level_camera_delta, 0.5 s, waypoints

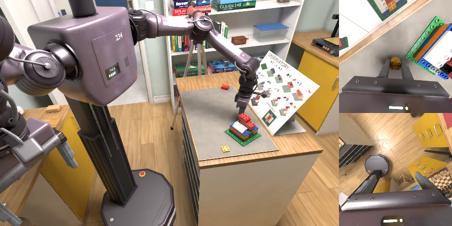R -251 309 195, 0 100 0, -44 0 -90, 110. L 343 694 835, 0 100 0, -51 0 -86, 30. Base. Camera 1557, -5 62 78, 100 8 0

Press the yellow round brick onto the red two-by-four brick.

R500500500500500500500 L498399431500533499486 B500500500
